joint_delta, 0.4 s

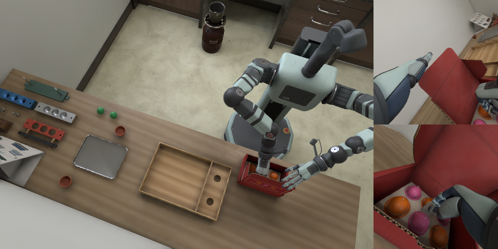R joints 115 20 66 112 56 30 1, 531 -22 55, 15 21 -97, 99 0 16, 0, tips 12 35 103, 17 45 105, 3 44 105, -11 40 102. L joints 142 37 51 108 16 -1 -35, 552 37 257, 24 -43 -87, -78 45 -44, 25, tips 46 -87 62, 23 -121 81, 3 -129 86, -15 -122 82. Torso joints 610. Base. Camera 946 -295 1354, -38 -13 -92, -36 93 2

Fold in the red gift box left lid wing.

R503506517506519495504500t500498500i500502500m501502501r500501500 L492507517501514501495499t500500500i499500500m500500500r500500500 B500500500
